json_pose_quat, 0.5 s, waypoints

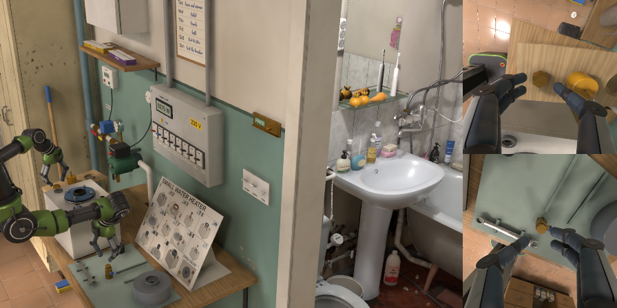R 456 -208 109, 0 0 -100, 37 -93 0, 32, tips 0 -25 146, 12 24 146, -12 24 147. L 573 323 191, -1 0 -100, 100 -4 -1, 42, tips 0 30 146, 12 -28 146, -12 -29 147. Base. Camera -408 -1610 1207, 68 62 -40, 67 -74 1
{"right": {"position": [0.456, -0.208, 0.109], "rotation": [0.001, 0.983, 0.186, -0.002], "gripper": 0.032, "thumb": [0.000, -0.025, 0.146], "index": [0.012, 0.024, 0.146], "middle": [-0.012, 0.024, 0.147]}, "left": {"position": [0.573, 0.323, 0.191], "rotation": [0.003, -0.720, -0.694, 0.003], "gripper": 0.042, "thumb": [0.000, 0.030, 0.146], "index": [0.012, -0.028, 0.146], "middle": [-0.012, -0.029, 0.147]}, "base": [0.000, 0.000, 0.000]}

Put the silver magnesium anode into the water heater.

{"left": {"position": [0.572, 0.323, 0.168], "rotation": [-0.001, -0.720, -0.694, 0.000], "thumb": [0.000, 0.030, 0.145], "index": [0.012, -0.029, 0.146]}}
